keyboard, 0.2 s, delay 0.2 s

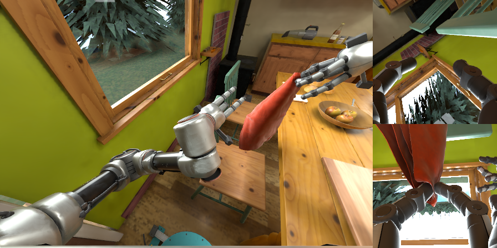R 385 189 403, -65 67 35, -46 2 -89, 0, tips 0 -11 144, 23 78 145, 0 6 147, -23 78 145. L 110 305 368, 40 42 82, -65 75 -7, 44, tips 0 32 145, 23 -101 131, 0 -30 146, -23 -101 131. Base. Head 0 45. Camera 1316, 0 71 71, 100 0 0

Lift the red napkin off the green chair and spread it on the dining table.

R> d2 r47 s1 i2 e2 j4
